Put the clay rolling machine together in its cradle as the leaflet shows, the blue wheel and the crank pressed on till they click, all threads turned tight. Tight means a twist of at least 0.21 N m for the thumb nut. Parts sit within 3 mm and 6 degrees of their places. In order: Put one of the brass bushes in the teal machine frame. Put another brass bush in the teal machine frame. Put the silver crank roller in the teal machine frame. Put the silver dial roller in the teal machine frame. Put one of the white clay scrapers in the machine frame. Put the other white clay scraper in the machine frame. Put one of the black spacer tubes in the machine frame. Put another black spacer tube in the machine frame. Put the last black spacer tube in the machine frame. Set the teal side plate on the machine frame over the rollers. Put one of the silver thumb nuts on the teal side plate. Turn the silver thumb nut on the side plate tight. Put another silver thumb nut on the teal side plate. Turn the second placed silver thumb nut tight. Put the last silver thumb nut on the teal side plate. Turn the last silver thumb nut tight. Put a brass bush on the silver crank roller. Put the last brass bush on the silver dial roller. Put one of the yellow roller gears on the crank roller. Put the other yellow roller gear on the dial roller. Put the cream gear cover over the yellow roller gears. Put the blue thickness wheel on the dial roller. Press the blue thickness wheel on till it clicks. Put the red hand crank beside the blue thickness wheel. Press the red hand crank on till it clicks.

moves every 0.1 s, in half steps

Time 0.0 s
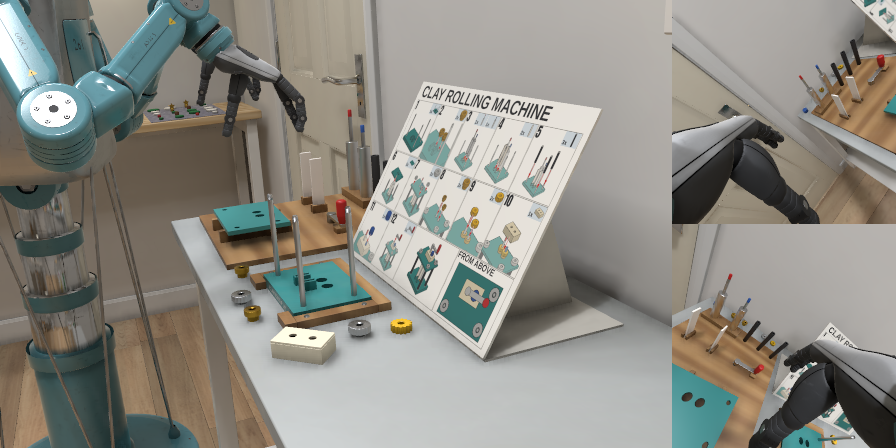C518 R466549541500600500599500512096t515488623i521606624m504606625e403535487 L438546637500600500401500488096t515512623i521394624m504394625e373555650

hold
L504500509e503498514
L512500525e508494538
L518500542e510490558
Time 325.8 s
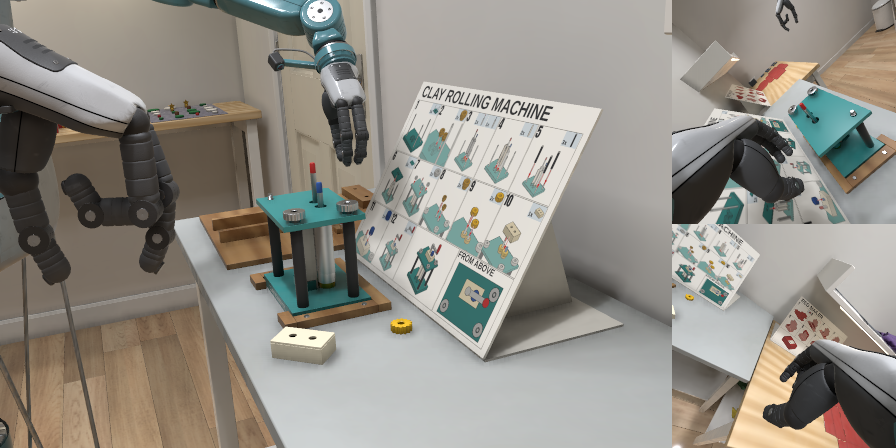C518 R461536347500600500600500506024t515519625i515574625m506543574e375504311 L499557513501600494469506595034t515477625i524428626m507429625e432486563

hold
hold
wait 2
B498506500
B495518501
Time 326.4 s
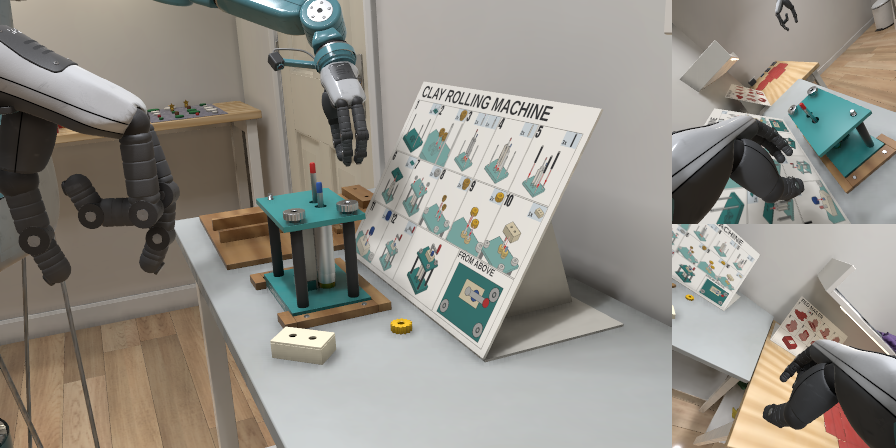C518 R461536348500600501600500506024t515519625i515574625m506543574e375504312 L499557514502600495469506595034t515477625i524428626m507429625e432485564

L500502504 B491530501
B487540502
B485549502
B483555502
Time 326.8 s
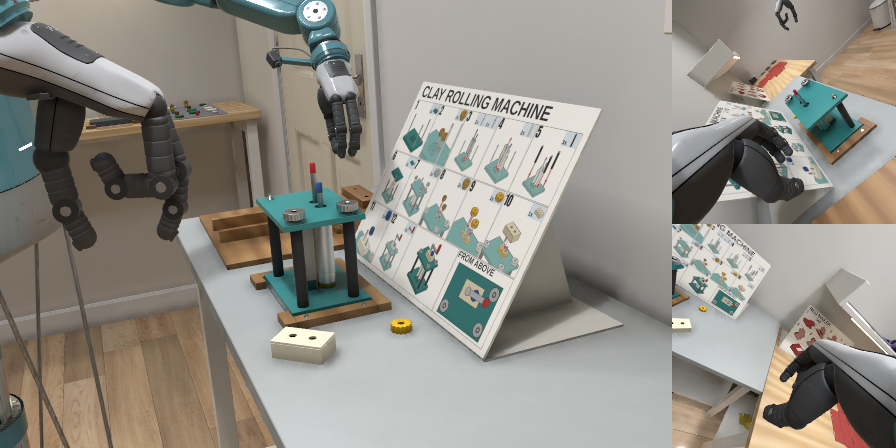C518 R460536366500600501600500507024t515519625i515574625m506543574e374504329 L497557532502600495468506595034t515477625i524428626m507429625e429486582

B482558502
B482558502
B483557502
B484552502
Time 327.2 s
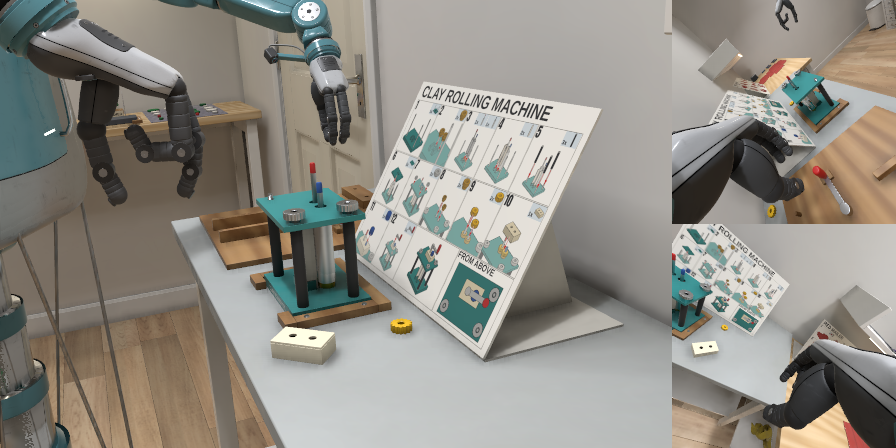C518 R457536394500600500600500507024t515519625i515574625m506543574e372504357 L494557561502600494467506594034t515477625i524428626m507429625e426486609

B486545502
B489536501
B492526501
B496514501
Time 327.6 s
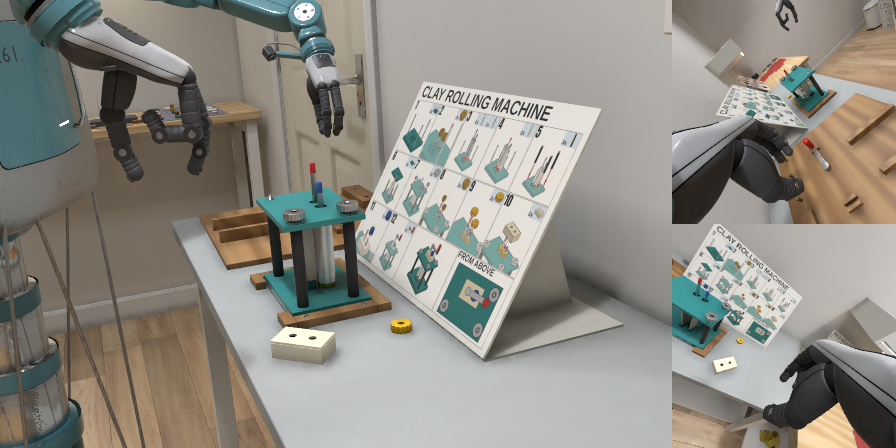C518 R456535413500600500600500508024t515519625i515574625m506543574e370504374 L491557579502600494467506594034t515477625i524428626m507429625e423486627

hold
hold
hold
L500500500
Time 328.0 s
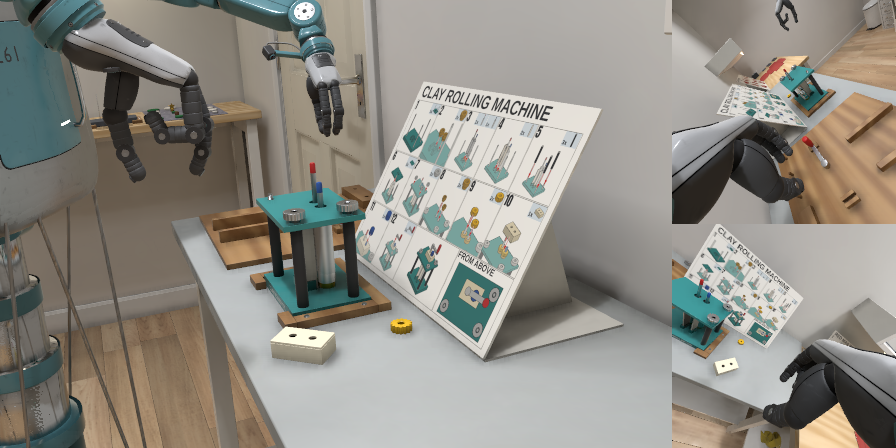C518 R456536413500600500600500508024t515519625i515574625m506543574e370504375 L491557579502600494467506594034t515477625i524428626m507429625e423486628

hold
hold
hold
hold
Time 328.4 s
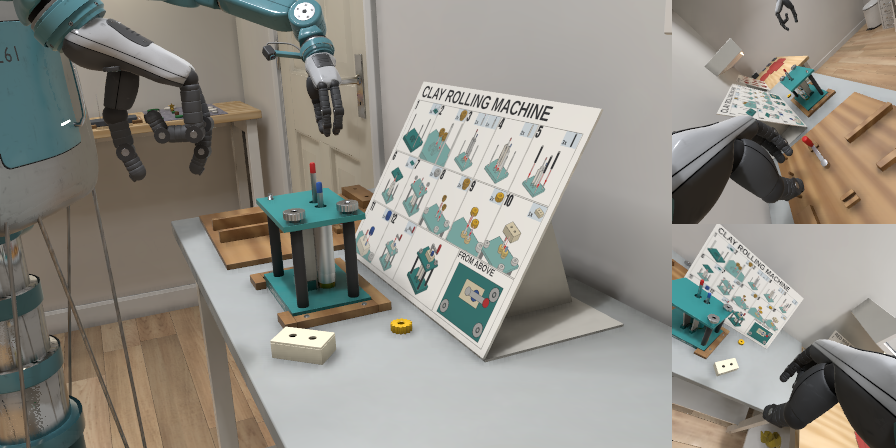C518 R456536413500600500600500508024t515519625i515574625m506543574e370504375 L491557580502600494467506594034t515477625i524428626m507429625e423486628

hold
hold
R500498500 L500498500
Re504508499 Le497508503
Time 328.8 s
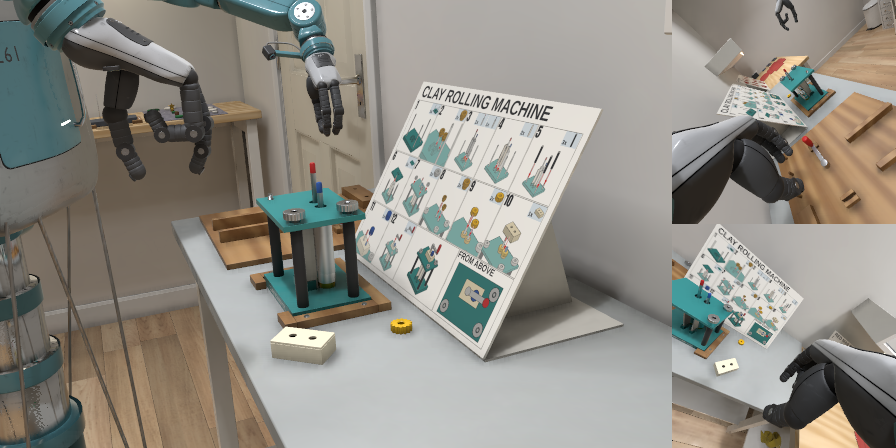C518 R456535413500600500600500508024t515519625i515574625m506543574e370504375 L491557580502600494467506594034t515477625i524428626m507429625e423486628

Re506514498 Le496514506
Re507516497 Le496516506
Re509516496 Le494518507
Re511522496 L500498500e494524507
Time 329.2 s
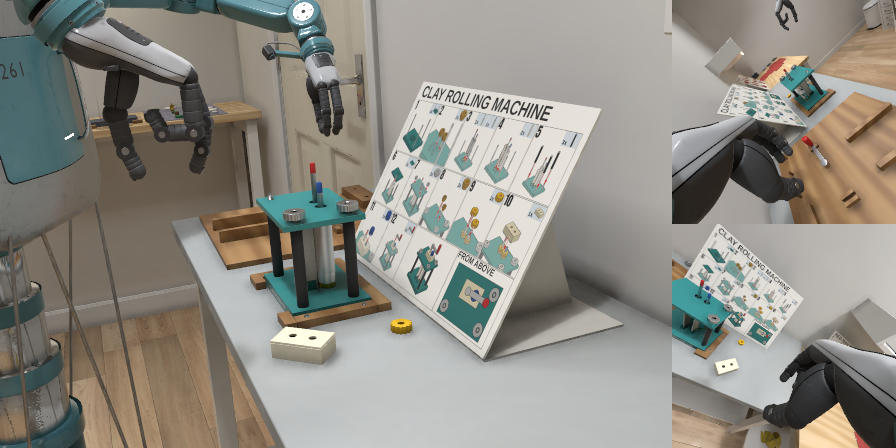C518 R456536413500600500600500508024t515519625i515574625m506543574e372508375 L491557580502600494467506594034t515477625i524428626m507429625e422489629

R500498500e513526495 Le494526507
Re515528494 L500498500e494530507
Re516528496 Le494532507
Re516528496 Le494532507
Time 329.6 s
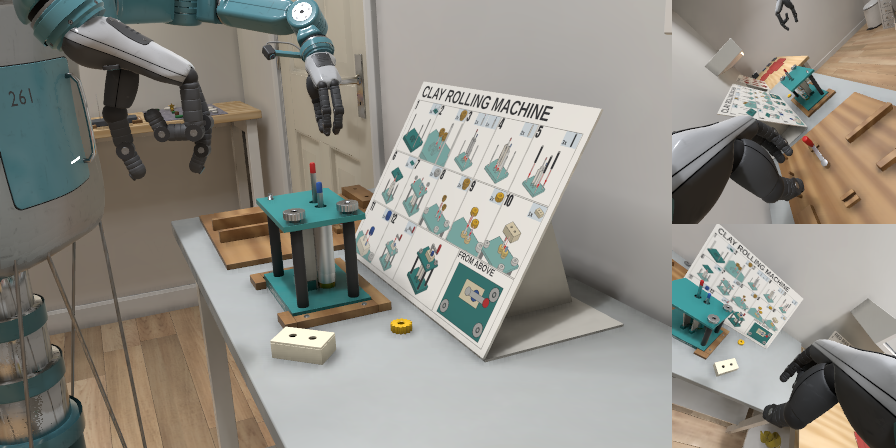C518 R456535413500600500600500508024t515519625i515574625m506543574e375514374 L491557580502600494467506594034t515477625i524428626m507429625e421495631

Re518528497 Le496532506
Re518530497 Le498532505
R500500500e518528497 Le498532505
Re520528497 Le500532504
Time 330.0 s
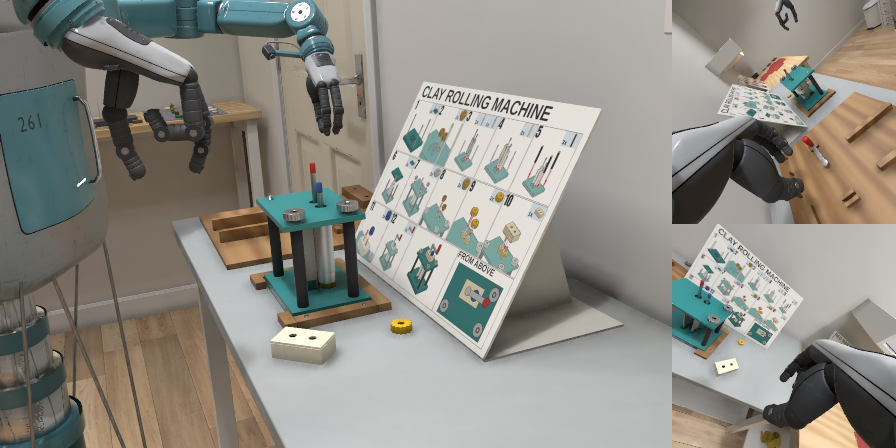C518 R456535413500600500600500508024t515519625i515574625m506543574e379520373 L491557580502600494467506594034t515477625i524428626m507429625e420502632

Re523530498 Le500534504
Re525530497 Le500534504
R500502500e523528498 L500502500e501532502
Re519522499 Le501528502
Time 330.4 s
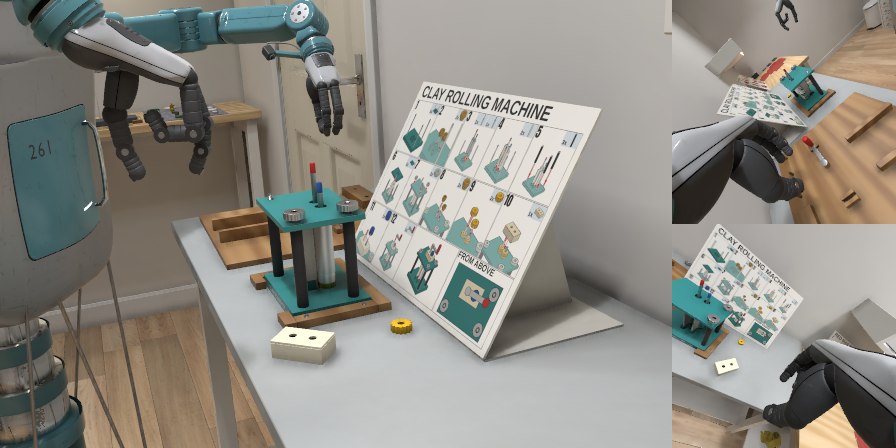C518 R456536413500600500600500508024t515519625i515574625m506543574e384526372 L491557580502600494467506594034t515477625i524428626m507429625e420510633

Re515514499 Le503520501
L500502500
hold
hold
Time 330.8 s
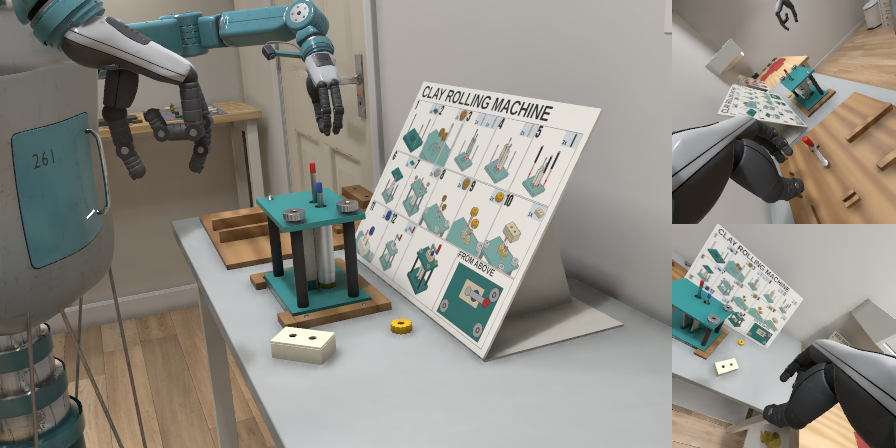C518 R456535413500600500600500508024t515519625i515574625m506543574e385528372 L491557580502600494467506594034t515477625i524428626m507429625e420512633

hold
hold
hold
hold
L518506495502496499500t500502500i500499500m500499500
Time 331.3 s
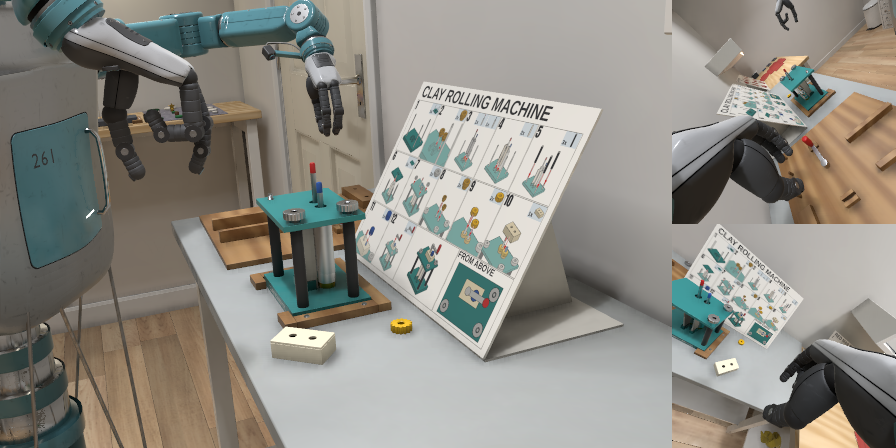C518 R456536413500600500600500508024t515519625i515574625m506543574e385528372 L492557580502600495467506594034t515477625i524428626m507429625e420512633

L539514491502494499500
L559522486504490499500m500499500
L573528483505486496500
L585532480505484496500
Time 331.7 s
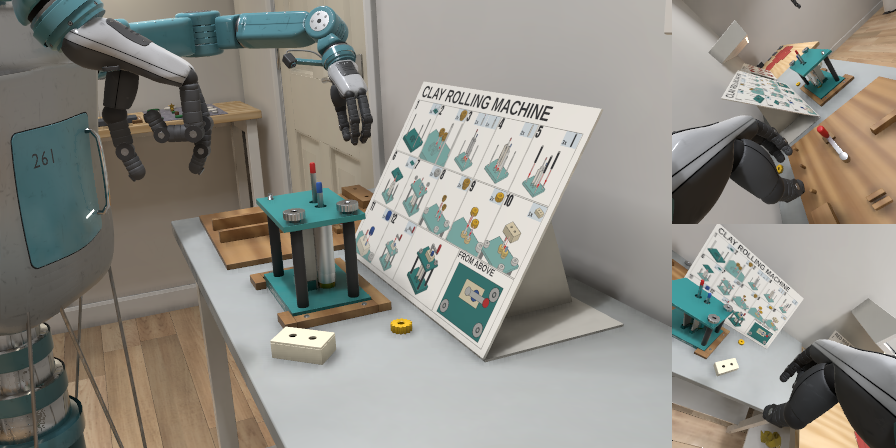C518 R456536413500600500600500508024t515519625i515574625m506543574e385528372 L503561577503600497460504592036t515479625i524427626m507428625e429512628

L591534480505484496500
L595534479505482496500
L593534479507482495500
L590538478507480495500
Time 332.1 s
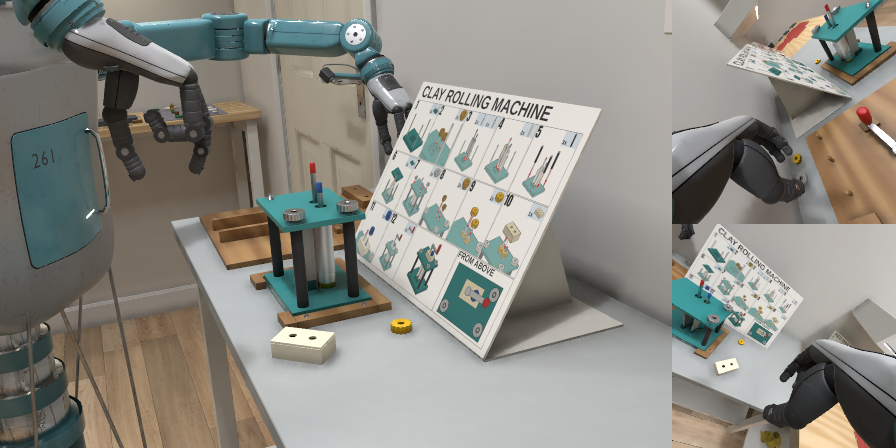C518 R456536413500600500600500508024t515519625i515574625m506543574e385528372 L525569572505600502448501585037t515479625i524427626m507427625e444514617

L585546480507480495500
L561558485505488496500
L538566492e529528459
L518558497
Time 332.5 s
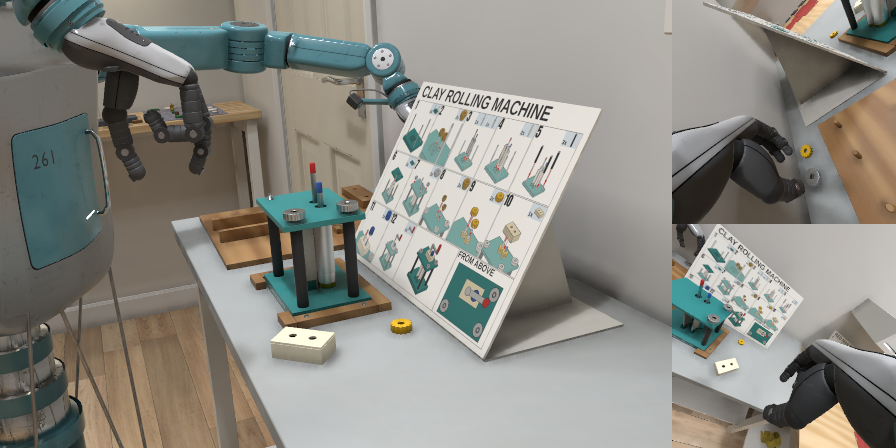C518 R456536413500600500600500508024t515519625i515574625m506543574e386528372 L537582569507600505442500581037t515479625i524427626m507427625e454519605

L506542500
L500520500
L501506502
hold
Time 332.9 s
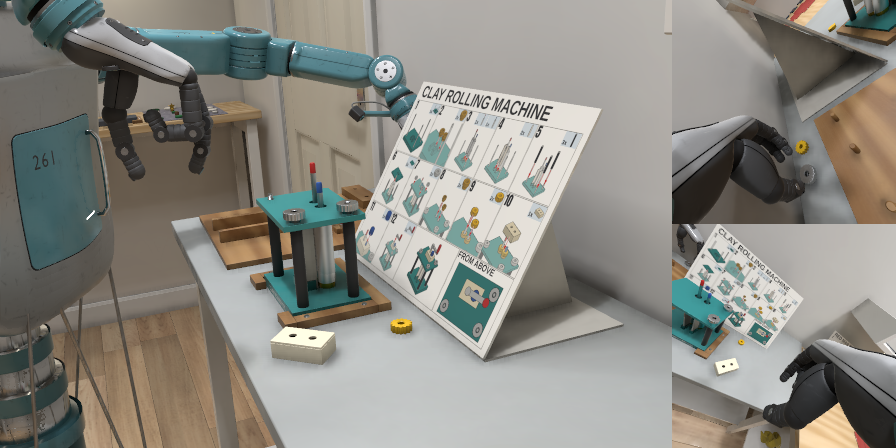C518 R456536413500600500600500508024t515519625i515574625m506543574e386528372 L537586570507600505442500581037t515479625i524427626m507427625e455522603

hold
hold
L497516499
L497532499500498500500
L498540501
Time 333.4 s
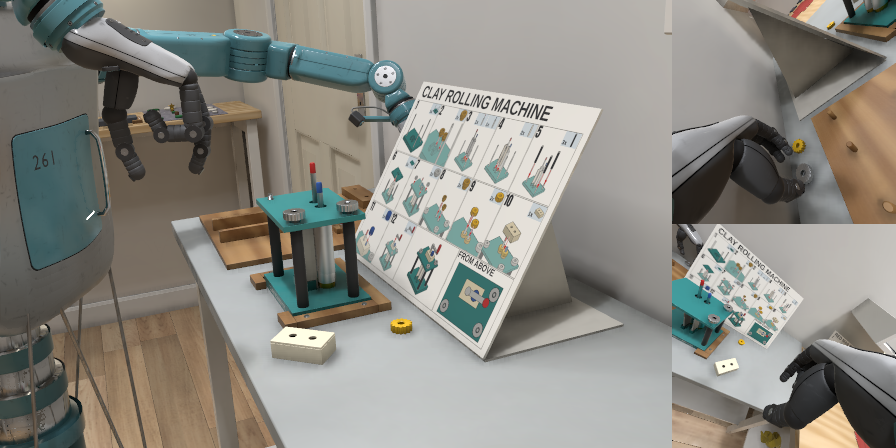C518 R456536413500600500600500508024t515519625i515574625m506543574e386528372 L537589569507600505441500581037t515479625i524427626m507427625e455524603

L498538501
L498532501
L500526500
L501516502
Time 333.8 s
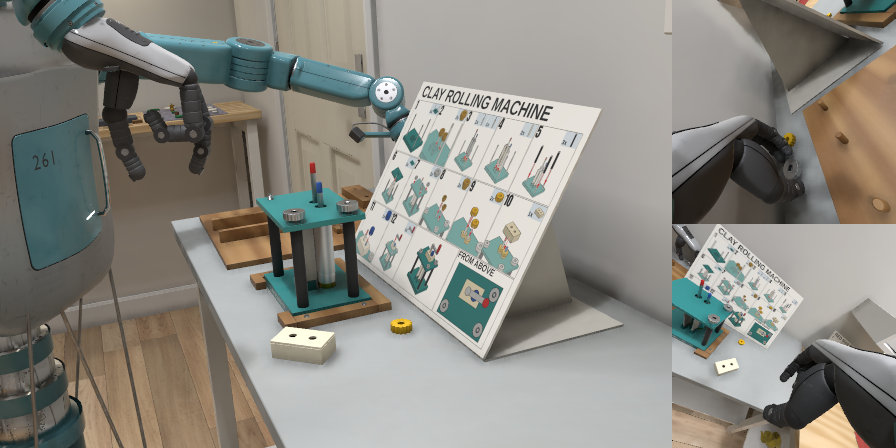C518 R456536413500600500600500508024t515519625i515574625m506543574e386528372 L537596570507600505441500581037t515479625i524427626m507427625e455528601

hold
hold
Lt500496500i500504500m500502500
Lt500494500i500506500m500505500
Lt500494500i500506500
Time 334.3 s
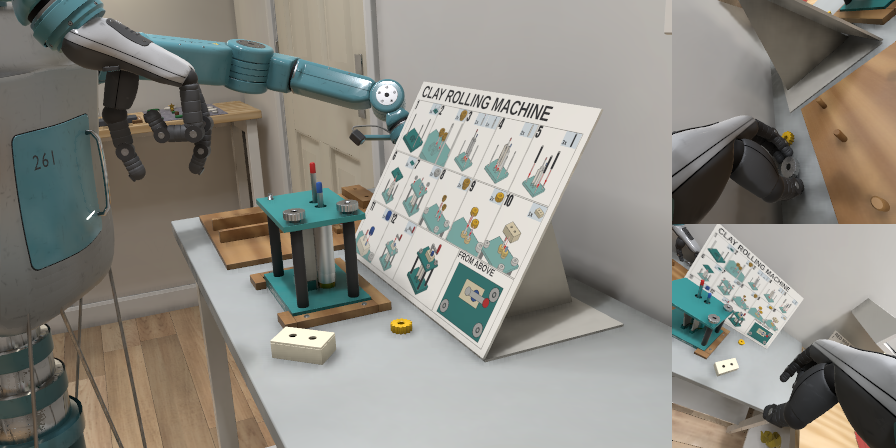C518 R456536413500600500600500508024t515519625i515574625m506543574e386528372 L537597570507600505441500581031t515476625i524431626m507430625e455528601

Lt500494500i500506500m500505500
Lt500495500i500506500m500505500
Lt500498500i500504500m500505500
Lt500500499i499501499m500502500
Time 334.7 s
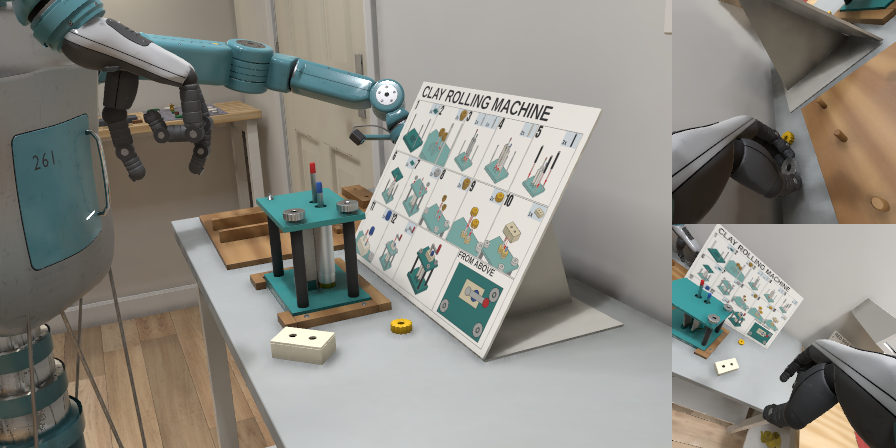C518 R456536413500600500600500508024t515519625i515574625m506543574e386528372 L537597570507600505441500581022t515473625i525436626m507435626e455528601

Lt500492498i499505499m500502499
Lt501485496i499507498m500504498
Lt502481494i499509497m499506497
L500498500t502483495
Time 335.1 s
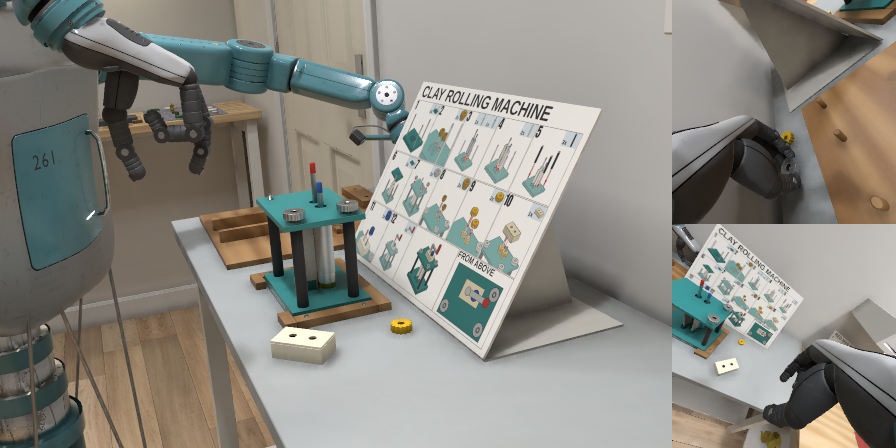C518 R456536413500600500600500508024t515519625i515574625m506543574e386528372 L537597570507600505441500581019t515470624i525436626m506435625e455528601

L500480500i498509497
L500458500m500507498
R500500500 L497432497e495458519
L490418491e492448523
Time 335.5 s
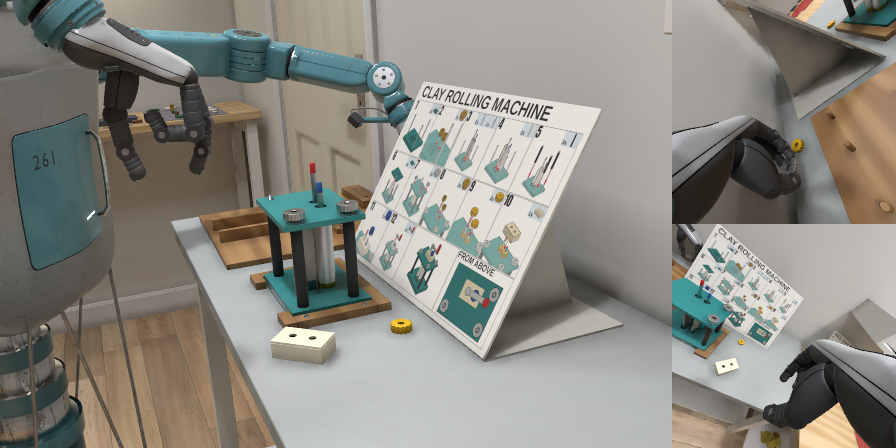C518 R456536413500600500600500508024t515519625i515574625m506543574e386528372 L536586569507600505441500581019t515470624i524436625m506436625e454523604

L478410483e484444530
L466414472
L460436468500488500500
L460458468500476500500
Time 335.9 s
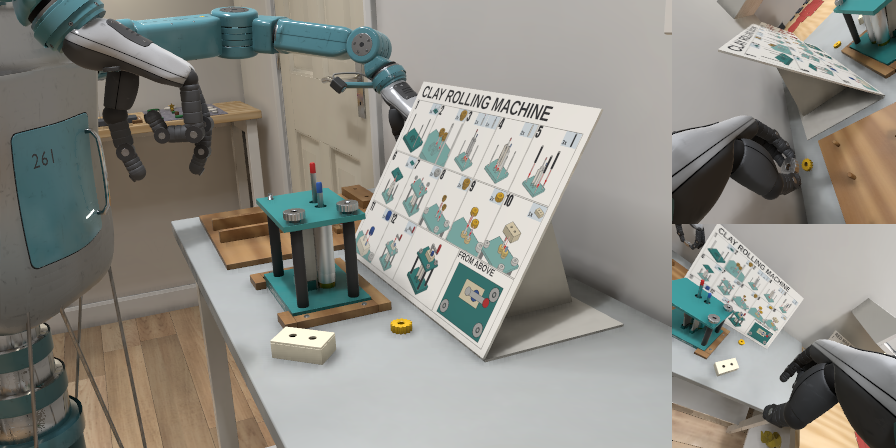C518 R456536413500600500600500508024t515519625i515574625m506543574e385528372 L530572564507600506438500579019t515470624i524436625m506436625e449512611

L457472467498468501500
L454480464499464503500
L447486456499464503500
L438490449499464503500
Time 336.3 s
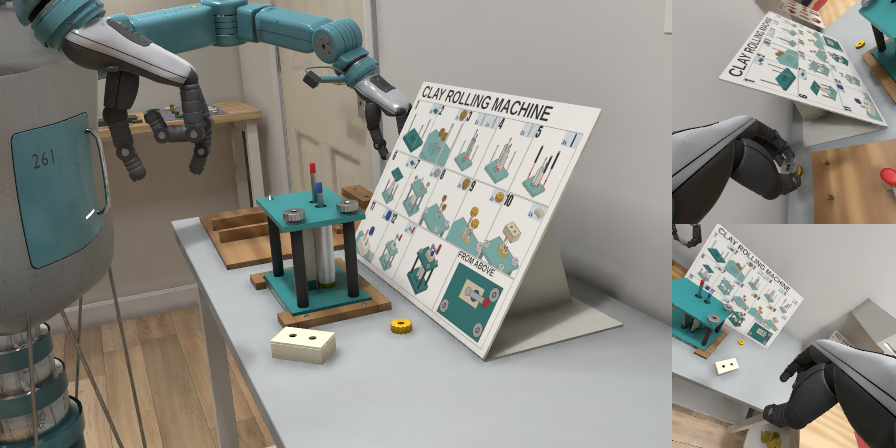C518 R456536413500600500600500508024t515519625i515574625m506543574e385528372 L518567555505600507419500558019t515470624i524436625m506436625e445506615

L432490447498464501500
L432490445500462500500
L430492446500462500500
L429492444500464500500e523480470
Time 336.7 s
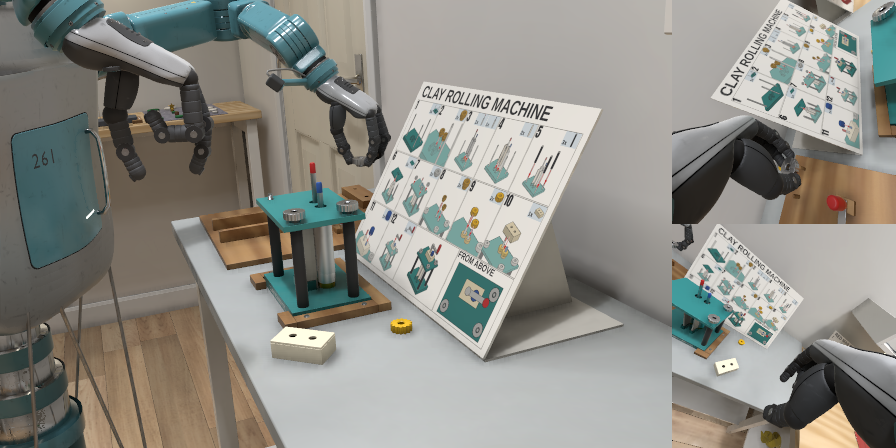C518 R456536413500600500600500508024t515519625i515574625m506543574e385528372 L505565545503600509407500537019t515470624i524436625m506436625e446503614

L429490444498464501500
L432490445498464501500
L434492446501464502500
L439494446501464502500
